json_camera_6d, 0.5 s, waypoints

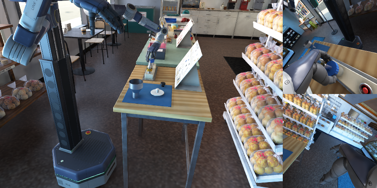R -125 -230 698, 21 78 59, 95 -2 -31, 96, tips 15 -12 123, 21 106 124, 4 106 125, -13 107 122, -28 104 102. L 78 -279 1578, -2 88 48, 67 -34 66, 53, tips 14 -12 124, 24 -80 125, 6 -80 126, -10 -42 56, -22 -42 51. Base. Camera 1460, 2 -88 -48
{"right": {"position": [-0.125, -0.230, 0.698], "rotation": [0.225, -0.627, 0.746, 0.951, -0.023, -0.307], "gripper": 0.096, "thumb": [0.015, -0.012, 0.123], "index": [0.021, 0.106, 0.124], "middle": [0.004, 0.106, 0.125], "ring": [-0.013, 0.107, 0.122], "little": [-0.028, 0.104, 0.102]}, "left": {"position": [0.078, -0.279, 1.578], "rotation": [-0.741, -0.339, 0.579, 0.671, -0.343, 0.657], "gripper": 0.053, "thumb": [0.014, -0.012, 0.124], "index": [0.024, -0.080, 0.125], "middle": [0.006, -0.080, 0.126], "ring": [-0.010, -0.042, 0.056], "little": [-0.022, -0.042, 0.051]}, "base": [0.000, 0.000, 0.000]}

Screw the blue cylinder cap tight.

{"right": {"position": [-0.125, -0.230, 0.698], "rotation": [0.225, -0.628, 0.745, 0.952, -0.022, -0.307], "gripper": 0.096, "thumb": [0.015, -0.012, 0.123], "index": [0.021, 0.106, 0.124], "middle": [0.004, 0.106, 0.125], "ring": [-0.013, 0.107, 0.122], "little": [-0.028, 0.104, 0.102]}, "left": {"position": [0.078, -0.279, 1.578], "rotation": [-0.959, 0.116, -0.259, -0.282, -0.468, 0.838], "gripper": 0.063, "thumb": [0.014, -0.008, 0.124], "index": [0.024, -0.085, 0.125], "middle": [0.006, -0.086, 0.126], "ring": [-0.010, -0.041, 0.064], "little": [-0.021, -0.040, 0.056]}, "base": [0.000, 0.000, 0.000]}
